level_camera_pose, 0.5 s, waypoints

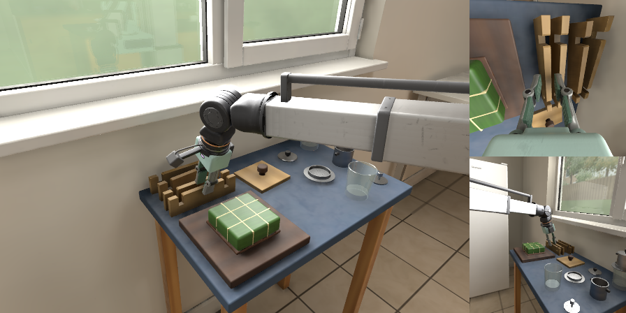R -65 430 641, -20 94 27, -56 -34 75, 24. Base. Camera 492, 1 48 88, 100 -2 0
R484607410480594527444466575024 B500500500

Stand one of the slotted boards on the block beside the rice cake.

R484608411480594528445466576000 B499500500
